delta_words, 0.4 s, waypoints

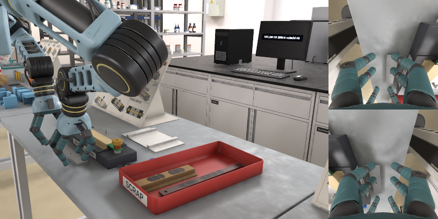R -247 345 781, -16 97 20, -79 0 -62, 33, tips 19 -24 131, 19 25 131, -19 24 131, -19 -24 131. L -341 344 898, 15 97 -20, 79 0 61, 33, tips 19 25 131, 19 -24 131, -19 -25 131, -19 24 131. Base. Camera 1232, 0 27 96, 100 0 0

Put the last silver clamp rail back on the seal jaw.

R left 1 down 1 away 1 close 1t500500500i500500500m500500500r500501500 L down 1 away 1 close 1t500500500i500500500m500500500r500500500 B500500500
